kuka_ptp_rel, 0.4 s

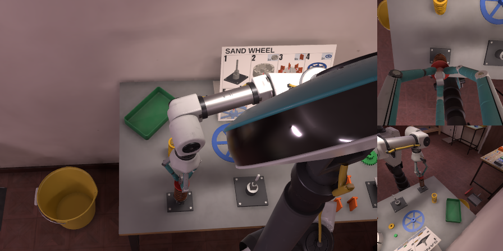R joints 119 31 -101 117 -70 83 38, 372 -22 196, 0 0 -100, -72 -69 0, 16, tips 0 -15 199, 13 7 199, -13 7 199. Torso joints 312. Base. Camera -70 229 1415, 44 -25 -87, -40 -91 6

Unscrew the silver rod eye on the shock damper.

PTP_REL {A1 -4.35, A2 0.32, A3 4.73, A4 -0.30, A5 -2.24, A6 3.65, A7 -44.70}
GRIP(1.7)
SET_index({index_x -1.1, index_y -0.6, index_z 0.0})
